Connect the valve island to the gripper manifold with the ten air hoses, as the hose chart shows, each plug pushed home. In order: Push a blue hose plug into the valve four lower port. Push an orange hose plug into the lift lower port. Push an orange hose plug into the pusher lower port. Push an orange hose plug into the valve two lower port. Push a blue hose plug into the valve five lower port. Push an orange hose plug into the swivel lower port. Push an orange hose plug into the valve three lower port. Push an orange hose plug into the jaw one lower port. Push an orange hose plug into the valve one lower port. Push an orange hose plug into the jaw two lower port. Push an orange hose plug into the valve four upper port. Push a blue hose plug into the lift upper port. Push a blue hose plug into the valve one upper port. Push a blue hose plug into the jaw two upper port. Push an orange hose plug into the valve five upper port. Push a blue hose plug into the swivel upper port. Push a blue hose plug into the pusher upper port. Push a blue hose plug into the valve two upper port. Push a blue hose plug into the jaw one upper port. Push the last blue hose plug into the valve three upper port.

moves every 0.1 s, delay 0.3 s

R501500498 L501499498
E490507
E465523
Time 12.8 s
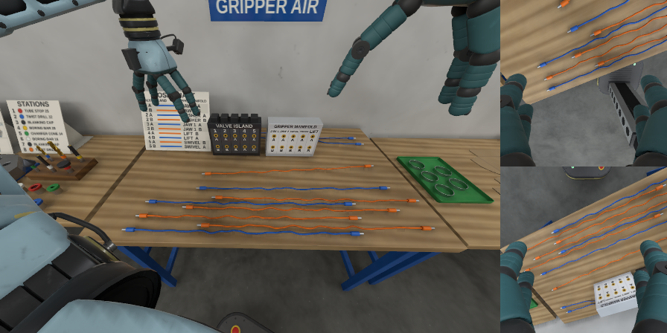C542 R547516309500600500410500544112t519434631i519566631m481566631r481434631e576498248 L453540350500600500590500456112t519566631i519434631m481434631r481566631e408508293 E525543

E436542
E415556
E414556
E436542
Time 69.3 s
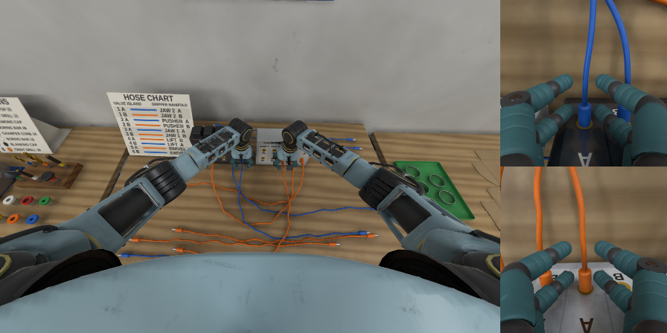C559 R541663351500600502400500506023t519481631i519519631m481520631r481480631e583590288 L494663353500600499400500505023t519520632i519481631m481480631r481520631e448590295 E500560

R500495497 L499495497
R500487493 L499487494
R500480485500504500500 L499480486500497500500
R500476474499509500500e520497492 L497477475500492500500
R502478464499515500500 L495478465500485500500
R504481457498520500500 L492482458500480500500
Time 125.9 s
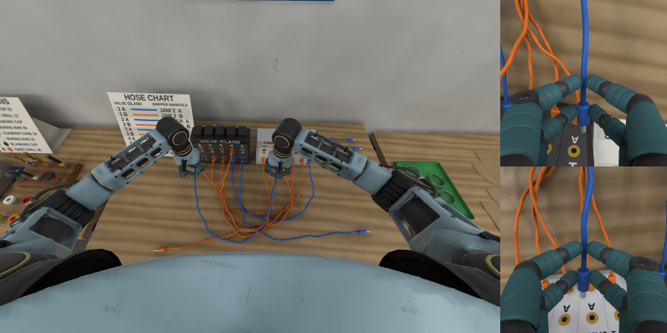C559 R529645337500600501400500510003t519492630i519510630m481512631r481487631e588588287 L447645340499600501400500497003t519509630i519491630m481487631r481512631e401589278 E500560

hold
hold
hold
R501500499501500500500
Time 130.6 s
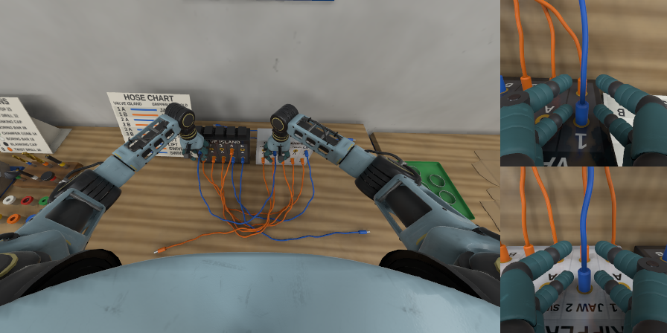C559 R530646352501600502400501503023t519481631i519519631m481520631r481481631e580585293 L448646355500600502400500501022t519519631i519480631m481480631r481519631e411588287 E500560

R500483490500502500500 L500481488500497500500
R501479483500505500500 L500479480500491500500
R502479475499510500500 L499480472499485500500
R503482468499514501500 L498483468499480500500
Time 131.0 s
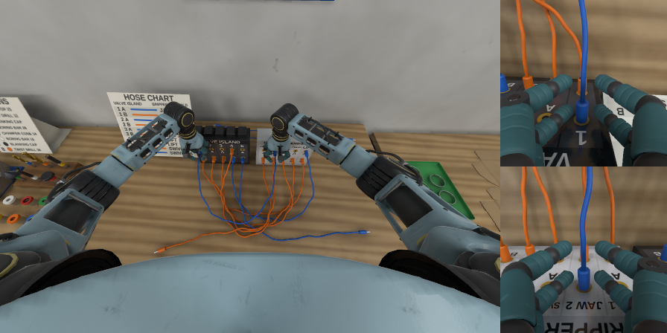C559 R529644351501600502400500504023t519481631i519519631m481520631r481481631e581585293 L448643354500600502400500500022t519519631i519481631m481481631r481519631e409587286 E500560

R506485464499517501500e520503488 L498487466499478500500
R509489462498519500500 L497490466499476500500
R515493463498520500500 L496494465498476500500
R522498464498521500500 L495497465499476500500
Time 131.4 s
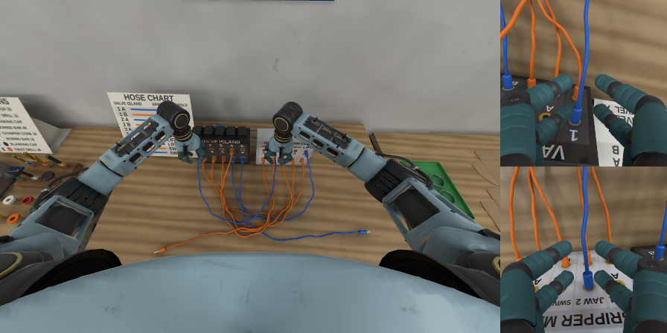C559 R530638343500600502401500515023t519481631i519519631m481520631r481481631e585586291 L447638346499600502401500484022t519519631i519481631m481481631r481519631e405587282 E500560

R529502466499521500500 L494501464499476500500
R535505468499520500500 L493504464499476500500
R539508469499520500500 L492506465499476499500
R541509470499520500500 L491508465499476500500
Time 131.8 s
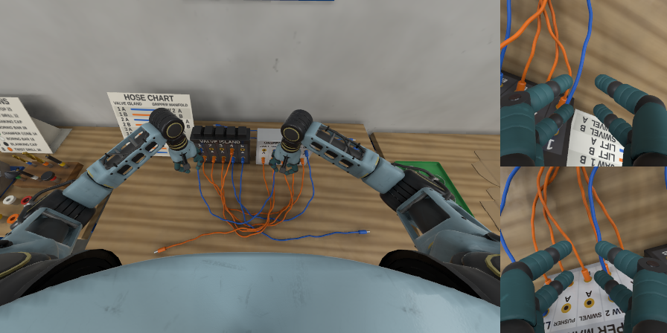C559 R536636330500600501408500540023t519481631i519519631m481520631r481481631e596587282 L445636334499600501411500455022t519519631i519481631m481481631r481519631e398589273 E500560

R542510470499519500500 L491508465499476500500
R542510471499519500500 L490509465499476500500
R542510471500519500500 L490509465500476500500
R542510471500519499500 L490509466500476500500
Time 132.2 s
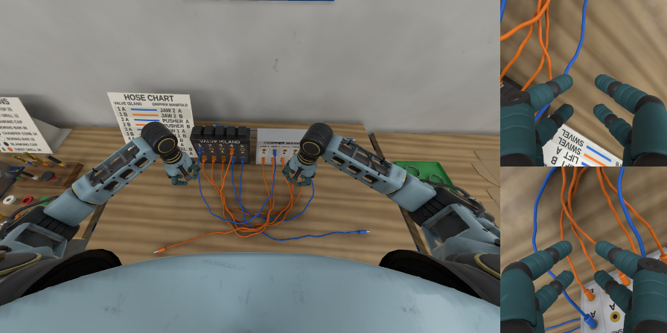C558 R549639321500600501419500559023t519481631i519519631m481520631r481481631e608586271 L442639323499600500427500432022t519519631i519481631m481481631r481519631e393589264 E500560

R542509471500519499500 L490508466500476500500
R543509472499519500500 L489509466499476500500
R543509472499520500500 L488509466499476500500
R543509472499520500500 L488509466499476500500
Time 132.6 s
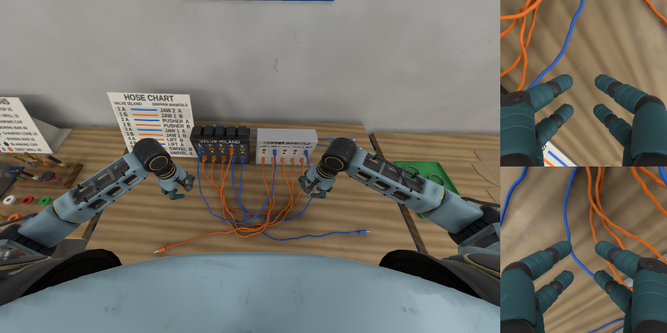C558 R562643312500600501434500575023t519481631i519519631m481520631r481481631e618579259 L439642312499600500448500415022t519519631i519481631m481481631r481519631e387586255 E500560

R542509472500519500500 L488509466500476500500
R542509472500519500500 L488509466500476500500
R543509472500519500500 L488509466500476500500
R543509472500519499500 L488510466500476500500
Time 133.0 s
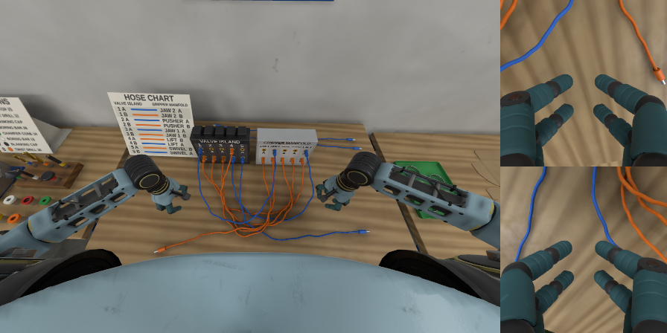C558 R575646304500600500451500587023t519481631i519519631m481520631r481481631e624570252 L435645302499600500470500405022t519519631i519481631m481481631r481519631e383582249 E500560

R543512473500519499500 L488511466499477500500
R542516473500518500500 L487513466499477500500
R540521475500515500500 L487517466500477500500
R536527476500512500500 L486522464500476499500
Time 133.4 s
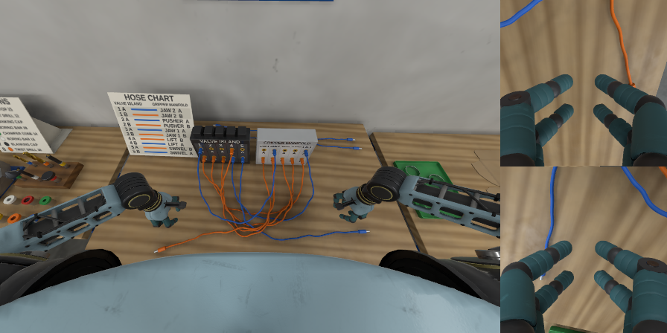C558 R590650294500600500473500596023t519481631i519519631m481520631r481481631e629550245 L430649290499600500501500400021t519519631i519481631m481481631r481519631e377569242 E500560

R531530479499509500500 L487527463500479499500
R525530483500507500500 L487532465499483499500
R520528487500505500500 L489534470499488500500
R516524489 L491532476500491500500
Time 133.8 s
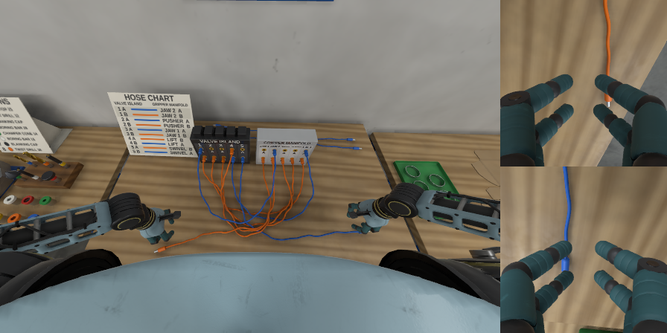C558 R603658286500600500489500599023t519481631i519519631m481520631r481481631e629545243 L426656279499600500527500404021t519519631i519481631m481481631r481519631e374556245 E500560

R511518491500502499500 L494525482500494500500
hold
hold
R500501499 L499502499
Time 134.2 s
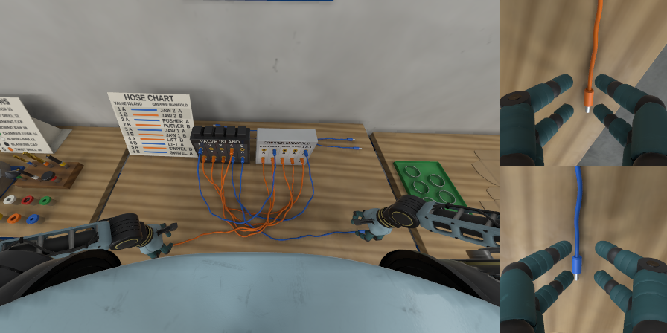C558 R608666282500600500493500600023t519481631i519519631m481520631r481481631e629549243 L423666271500600499539500408021t519519631i519481631m481481631r481519631e375560240 E500560

hold
hold
hold
R500500499
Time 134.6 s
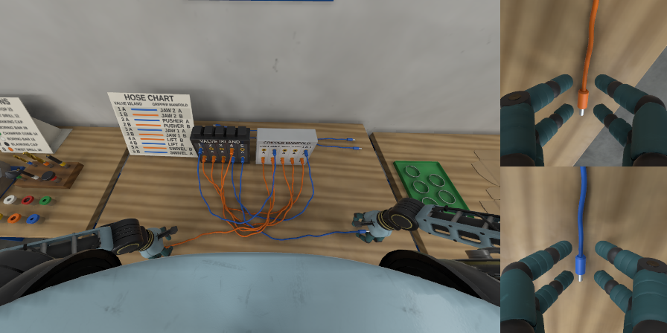C558 R609668282501600500494500600023t519481631i519519631m481520631r481481631e629550243 L422668270500600499540499408021t519519631i519481631m481481631r481519631e375561239 E500560

R500505498500501500500 L500505499500502500500
R501514496500503500500 L499514499500505500500
R501521496500504500500 L499521499500506500500
R501524496 L499524499500505500500
R501520497 L500520498
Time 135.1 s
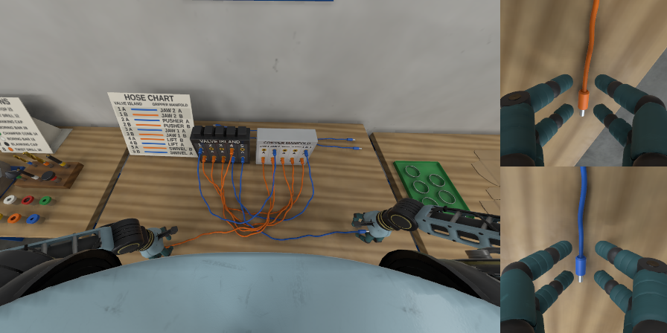C558 R609669281500600500495500600023t519481631i519519631m481520631r481481631e629551243 L422669270500600499538499408021t519519631i519481631m481481631r481519631e375564237 E500560

R500513498 L501513499
hold
hold
R500502500500501500500 Li500499500
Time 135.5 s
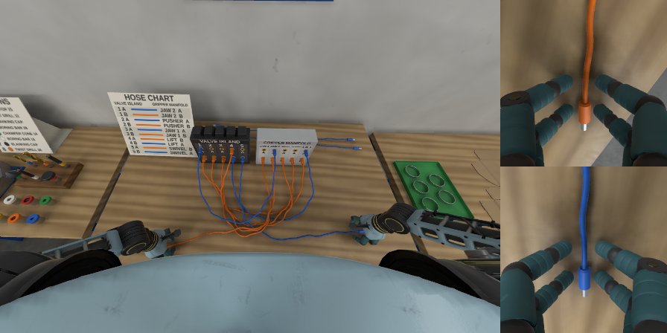C558 R609676281500600500497500600023t519481631i519519631m481519631r481481631e628557243 L422676269500600499534499406021t519519631i519481631m481481631r481519631e378571233 E500560

Ri500499500m500499500
Rt499500500 Lt500501500i500499501
Rt500505500i500495500m500495500r500505500 Lt500496500i500504501m500504500r500495500
hold
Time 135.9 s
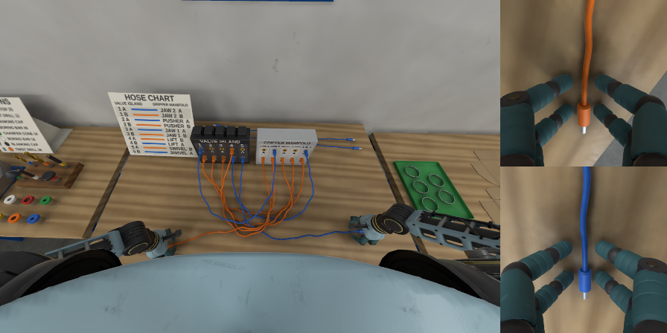C558 R610676281500600500498500600022t519481631i519519631m481520631r481481631e628557244 L422676270500600499534499406021t519519631i519481631m481481631r481519631e378571233 E500560

Rm500495500 Lt500495500i500504500m500504500
Rt500505500i500496500m500495500r500505500 Lt500495500i500505500m500504500r500495500
Rt500505500i500496500m500495500r500505500 Lt500495500i500505500m500504500r500495500
Rt500505500i500496500m500495500 Li500505500m500504500r500495500
Rt500503499i500494498m500493498r500506498 Li500505500m500499500r500499500
